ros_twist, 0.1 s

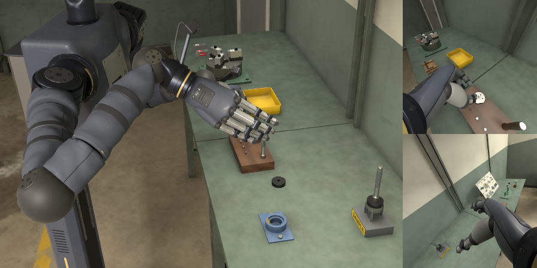R 510 -250 506, 63 50 -60, 64 -76 3, 96, tips 15 -12 123, 21 106 124, 4 106 125, -13 107 122, -28 104 102. L 395 384 144, 53 -1 -85, -2 -100 0, 12, tips 15 -28 124, 15 -66 125, 6 -44 74, -10 -40 66, -22 -39 59. Base. Camera 634 -1154 1023, -21 82 -53, 97 22 -5

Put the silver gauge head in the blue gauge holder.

right_twist: {linear: {x: 0.000, y: 0.000, z: 0.000}, angular: {x: 0.00, y: 0.00, z: 0.00}}
right_gripper: {position: 0.096}
right_thumb: {thumb_x: 0.000, thumb_y: 0.000, thumb_z: 0.000}
right_index: {index_x: 0.000, index_y: 0.000, index_z: 0.000}
right_middle: {middle_x: 0.000, middle_y: 0.000, middle_z: 0.000}
right_ring: {ring_x: 0.000, ring_y: 0.000, ring_z: 0.000}
right_little: {little_x: 0.000, little_y: 0.000, little_z: 0.000}
left_twist: {linear: {x: 0.065, y: -0.003, z: -0.152}, angular: {x: 0.00, y: 0.00, z: 0.00}}
left_gripper: {position: 0.012}
left_thumb: {thumb_x: 0.002, thumb_y: -0.018, thumb_z: -0.003}
left_index: {index_x: 0.000, index_y: 0.000, index_z: 0.000}
left_middle: {middle_x: 0.000, middle_y: 0.000, middle_z: 0.000}
left_ring: {ring_x: 0.000, ring_y: 0.000, ring_z: 0.000}
left_little: {little_x: 0.000, little_y: 0.000, little_z: 0.000}
cmd_vel: {linear: {x: 0.000, y: 0.000}, angular: {z: 0.00}}
